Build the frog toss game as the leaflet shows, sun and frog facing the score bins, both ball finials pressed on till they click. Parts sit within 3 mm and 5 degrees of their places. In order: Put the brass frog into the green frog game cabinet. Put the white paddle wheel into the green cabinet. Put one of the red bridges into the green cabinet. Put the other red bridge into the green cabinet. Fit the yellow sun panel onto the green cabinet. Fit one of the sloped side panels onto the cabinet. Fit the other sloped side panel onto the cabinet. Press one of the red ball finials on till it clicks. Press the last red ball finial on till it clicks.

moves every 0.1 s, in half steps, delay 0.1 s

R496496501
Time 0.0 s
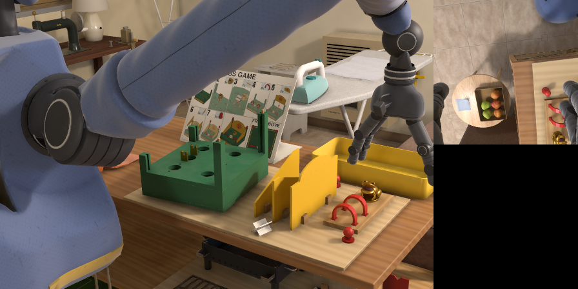C521 R587625545499600500432500573152t500408677i515590678m485590678e543506450

B500503502
B501510508
B501520516
B501530524
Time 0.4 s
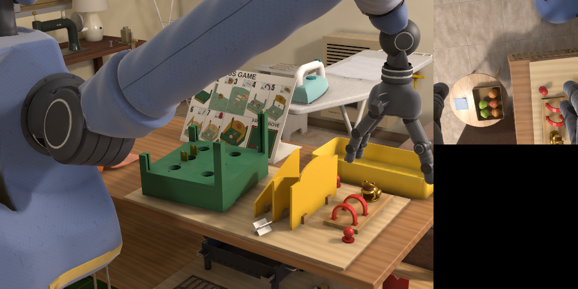C521 R585625550499600500431499572152t500408677i515590678m485590678e542506453

B501540531
B502549538
B502556544
R498498498 B502562549
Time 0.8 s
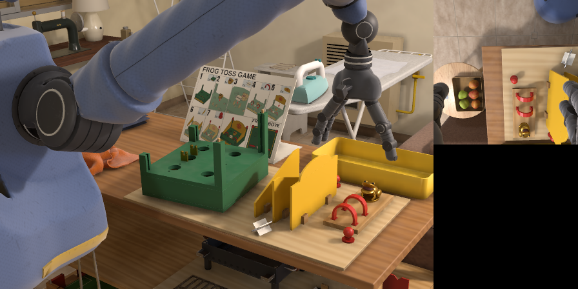C521 R570625583499600500424500565152t500408677i515590678m485590678e538505479

B501567553
B501570555
B501571556
B502570556
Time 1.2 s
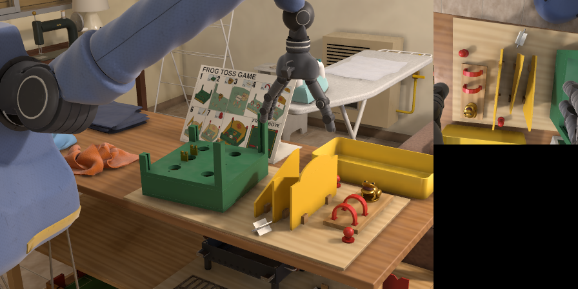C521 R542625630499600499415500553152t500408677i515590678m485590678e526506521

B502569555
B501565551
B501560547
B502553542
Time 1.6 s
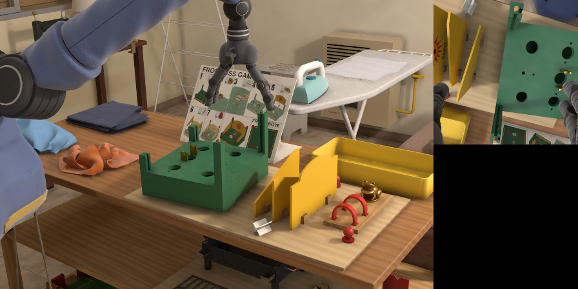C521 R507625673500600499408500539152t500408677i515590678m485590678e508506564

B502546536
B501537529
B501527521
B501516513
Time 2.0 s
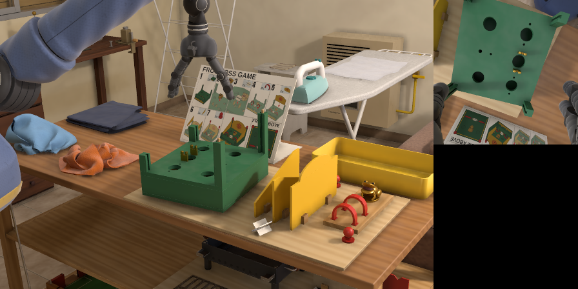C521 R481625698500600499405500530152t500408677i515590678m485590678e491506591

hold
hold
hold
hold
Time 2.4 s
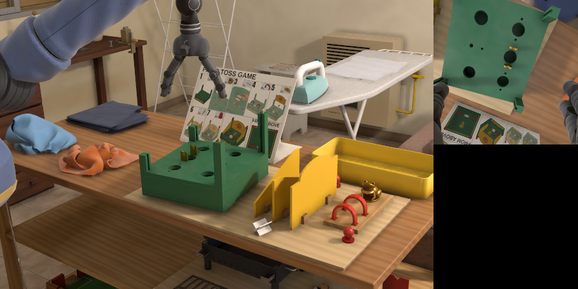C521 R477625701499600499404500529152t500408677i515590678m485590678e487506596

hold
R507490495t500506500i500494500m500494500
R528486486t500512500i500488500m500488500
R551486476t500511500i500489500m500489500
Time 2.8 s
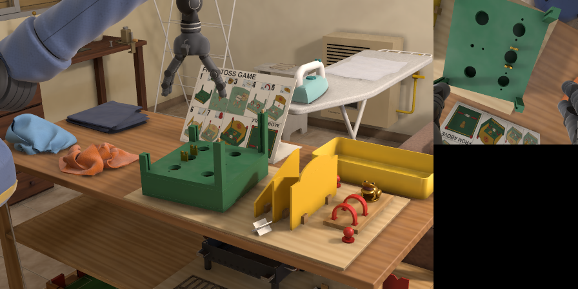C521 R478624700500600499404500529151t500412677i515586679m485586679e487506596

R568490470500502500500t500509499i500490499m500490499
R588496465500506500500t500507499i500489499m500489499e498498472
R603498461500508498500t500506500i500489500m500489500e492488473
R611498456500508498500t500506500i500488500m500488500
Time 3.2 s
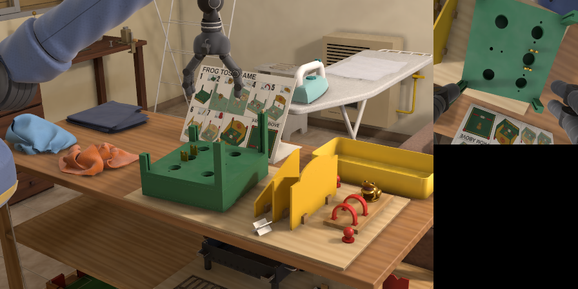C521 R495624694498600500405499531123t500425676i515570678m485570678e488507589

R614504453500508498500t500507500i500487500m500487500
R618508452500510498500t500508500i500488500m500488500
R618512452497510496500t500508500i500488500m500488500
R614514453497510496500t500509500i500488500m500488500
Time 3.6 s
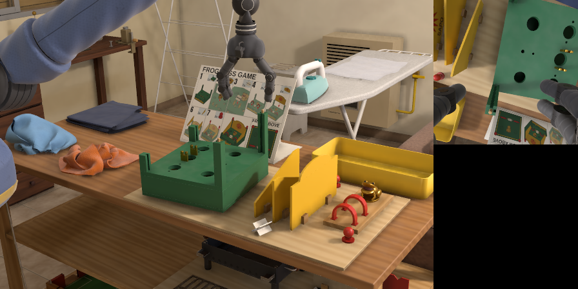C521 R520625685498600500407498537099t500434677i515556678m485556678e489509583

R613516455499510496500t500509500i500495500m500495500
R613518455499510496500t500510500i500496500m500496500
R614522453499510496500t500510500
R612526453500510498500t500504500i500499500m500499500
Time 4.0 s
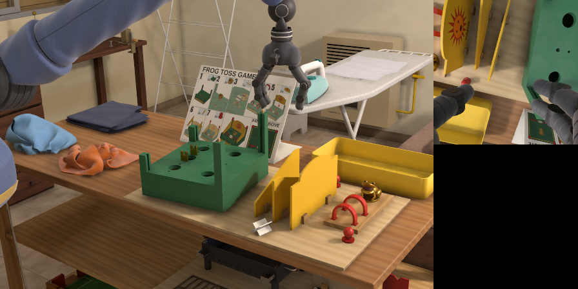C521 R544629676498600499410499543080t500445677i515547678m485547678e491514582

R613530455500510498500t500505500i500493500m500493500
R611534456499508496500t500503500i500499500m500499500
R609538456499508496500t500506500i500496500m500496500
R607546456499510496500t500502500i500502500m500502500
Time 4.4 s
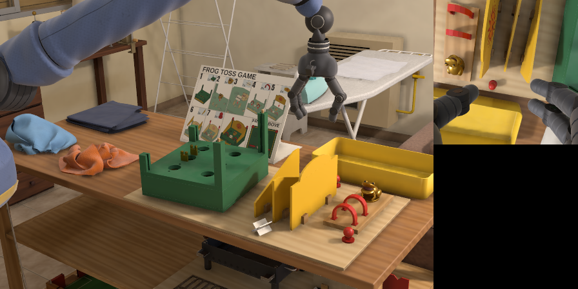C521 R568637666498600500413499549070t500451677i515544678m485544678e495520586

R605552456499510496500
R599560459499510496500e523556561
R592566462499510496500e519550572
R578574466499508496500e516552570
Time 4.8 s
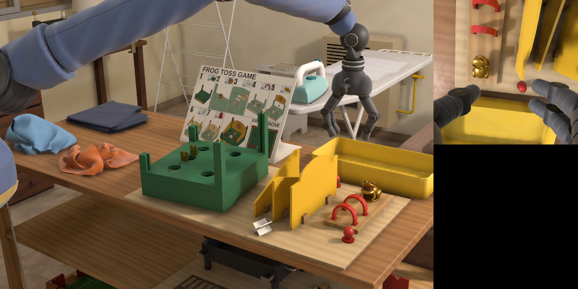C521 R590649658498600499417499555070t500453677i515545678m485545678e499529595

R565580472501506496500e519558562
R547582477502506498500e519566546
R530578484
R513562492
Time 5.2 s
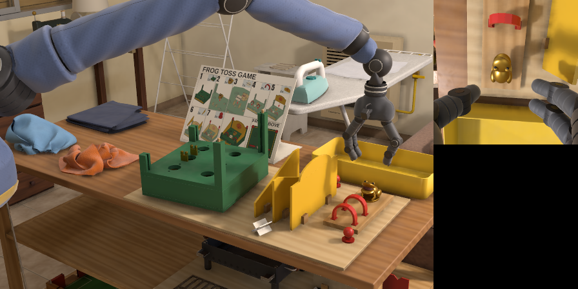C521 R603665653498600499419499559070t500453677i515545678m485545678e502538608

R501544496
R496522499
hold
R496498501
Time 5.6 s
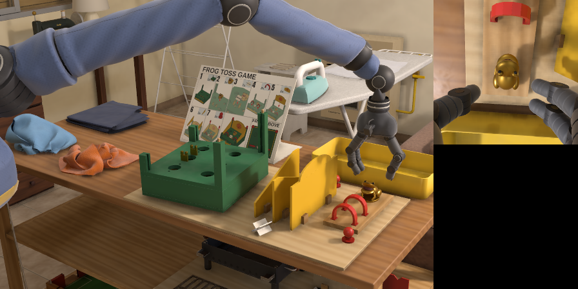C521 R605674652499600499419500559070t500453677i515545678m485545678e504545609

hold
hold
hold
R494494499
R492492499
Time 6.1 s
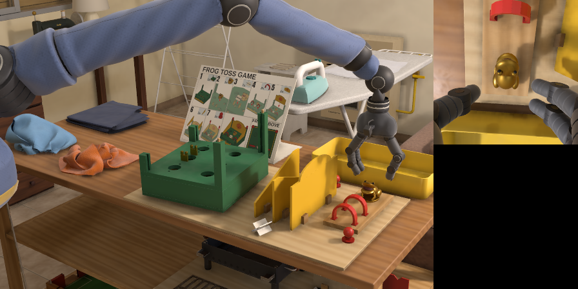C521 R605674652499600499419500559070t500453677i515545678m485545678e504545608

R492492499
hold
hold
R497514496t500502500i500498500m500498500
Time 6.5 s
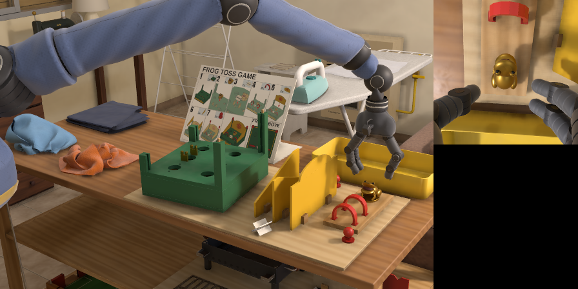C521 R604674652499600499419500559070t500453677i515545678m485545678e504544608

R497534494t500505500i500495500m500495500
R499550492t500505500
R497552494t500503500i500498500m500498500
R495542497t500510498i500492499m500492499
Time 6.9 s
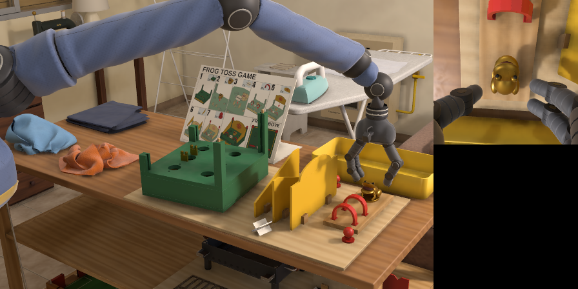C521 R604681652499600499419500559062t500457677i515541678m485542678e505548609

R495528497t500504499i500497499m500497499
R496512499t500499500i500500501m500500501
Ri500503501m500503501
hold
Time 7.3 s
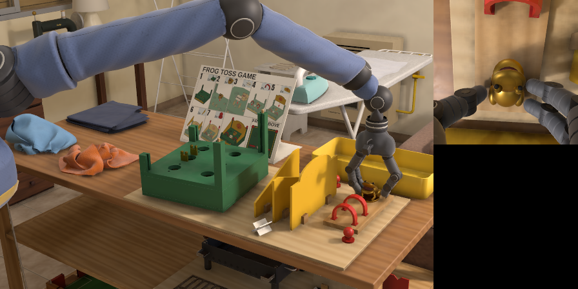C521 R604688651499600499419500559054t500462676i515538678m485538678e506553609

hold
hold
R496498499
R496502499
R496504499
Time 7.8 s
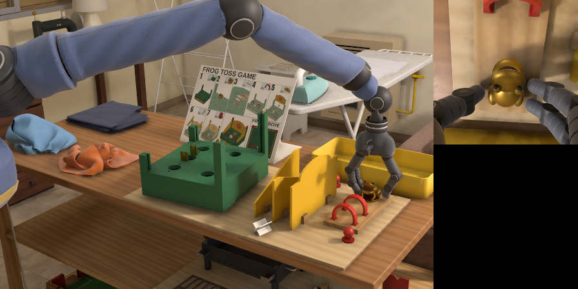C521 R604689651499600499419500559058t500459676i515540678m485540678e506553609

R497502496
R495502497
R496496499
hold
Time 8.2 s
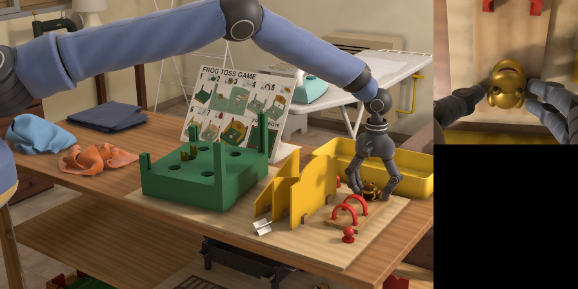C521 R604690651499600500419499559058t500459676i515539678m485539678e506554609

hold
R496494499
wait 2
Rt500504501i500495500m500495500
R496496501
Rt500505500i500494500m500495500
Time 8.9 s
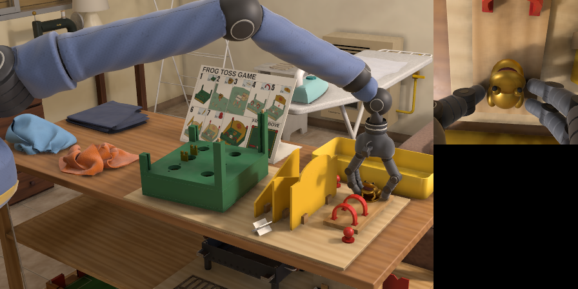C521 R604690652499600499419500559054t500461677i515537678m485538678e506553609

Rt500506500i500494500m500494500
Rt500501500i500494500
Ri500494500m500494500
Rt500502499i500499499m500499499
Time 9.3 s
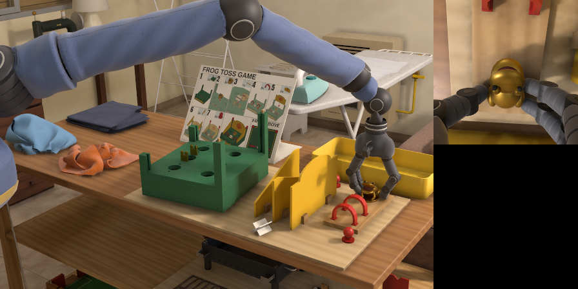C521 R604690652499600499419500559046t500463677i515530679m485532679e506553609

Rt500514497i500493498m500492498
Rt500525492i500485495m500484495
Rt500532488i500478493m500477493
Rt500530489
Ri500477493m500477493
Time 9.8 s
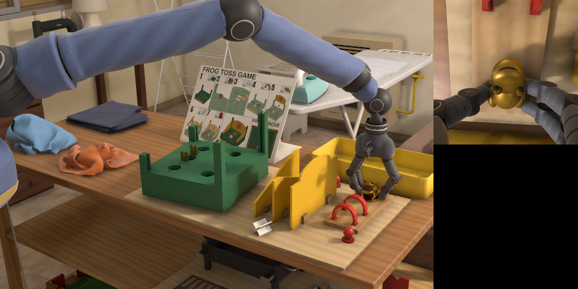C521 R604690652499600499419500559041t500467676i515530678m485532678e506554609

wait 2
R496478499
R496460499
R494436501500502498500
R490416501500506500500
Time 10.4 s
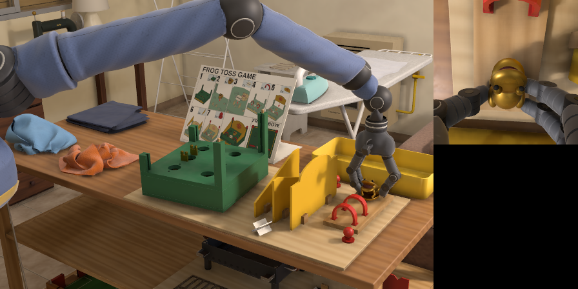C521 R604687652499600499419500559041t500467676i515530678m485531678e506551608

R482396505498516500500
R471386506498528500500
R457388510498534500500e487458480
R443400512500538502500
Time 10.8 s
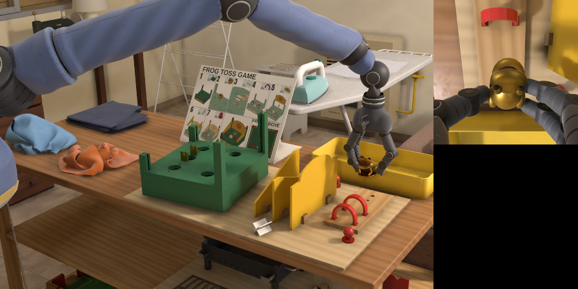C521 R601668653500600499426500568041t500467676i515530678m485531678e503540604

R432416516500538502500
R422430519498538502500
R412442521498538502500
R401456525498540502500
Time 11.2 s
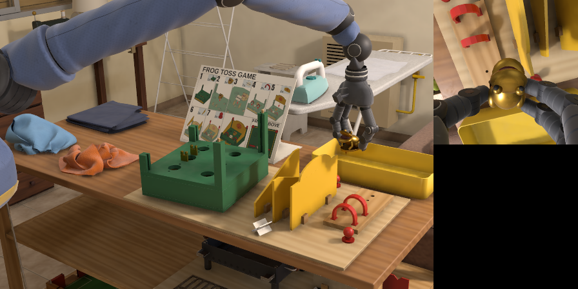C521 R588651656500600500447500585041t500467676i515530678m485531678e500530592

R389468526498542502500
R381480527500544502500
R375492530500544502500e499506464
R373502531501546504500e500506474
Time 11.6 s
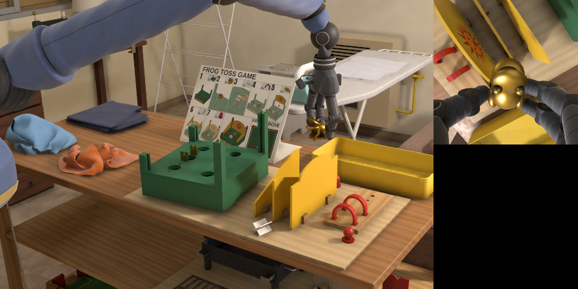C521 R566645662501600500474500597041t500467676i515530678m485531678e499529578

R371510531501546504500e498500486
R373520531500546502500e499498494
R375528530500546502500e506514497
R377532530503546504500e512528498
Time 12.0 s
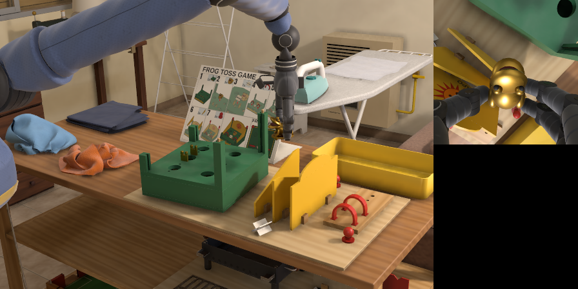C521 R541648669501600500506500600041t500467676i515530678m485531678e497527573

R379538528503546504500e516542502
R383540527502544502500e518542510
R389544526500538502500
R404540522500526502500
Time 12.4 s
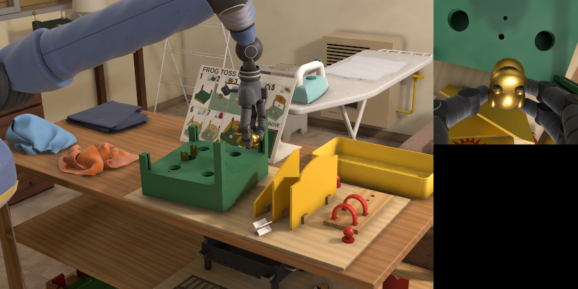C521 R516656675501600500538499592041t500467676i515530678m485531678e500533573

R422534517502516502500
R443524512
R461516508
R478506503500500502500
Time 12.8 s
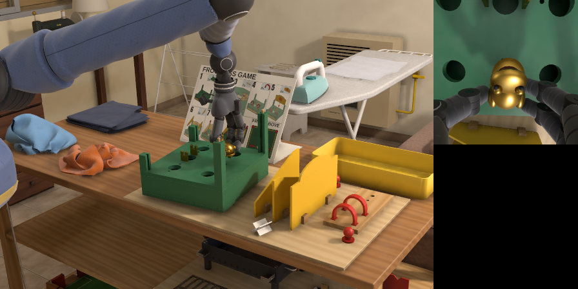C521 R500665679501600500551499586041t500467676i515530678m485531678e502537578

hold
hold
hold
hold
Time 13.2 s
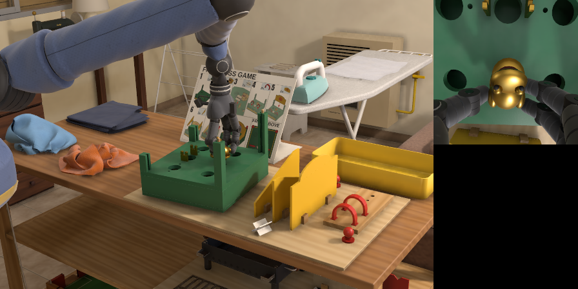C521 R498666679500600500551500586041t500467676i515530678m485531678e502537579

hold
hold
R500496498
hold
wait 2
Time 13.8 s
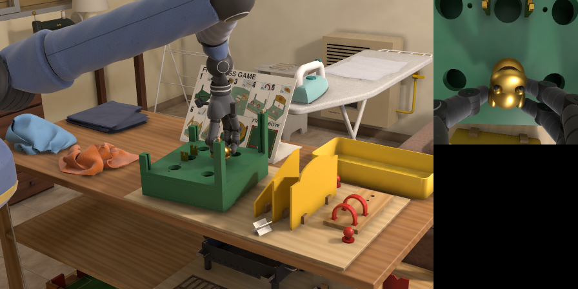C521 R498666679500600500551500586041t500467676i515530678m485531678e502537579

R495496497502500502500
R495500497
R497502494503500504500
R497502496
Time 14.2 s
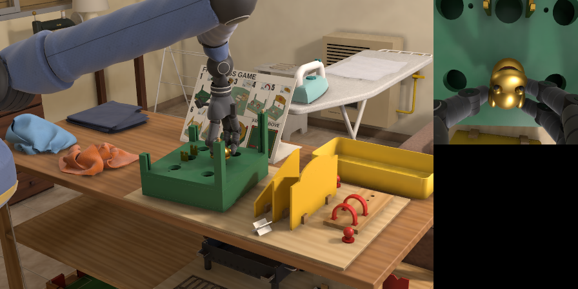C521 R498667679499600501551499586041t500467676i515530678m485531678e502538577

hold
hold
hold
hold
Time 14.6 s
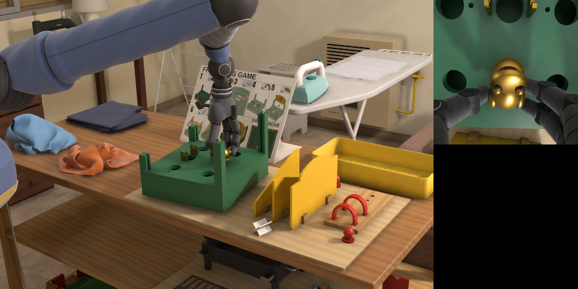C521 R498668679498600502551500586041t500467676i515530678m485531678e503540577

R498496498502498500500
R498498498
R498502498
R498504498
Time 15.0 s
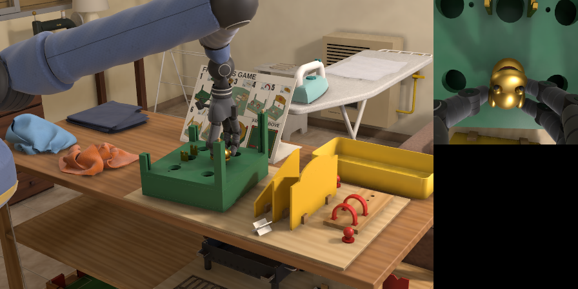C521 R498668679498600503550499587041t500467676i515530678m485531678e503540576

R498506498
R498506498
R496506499
R496504499
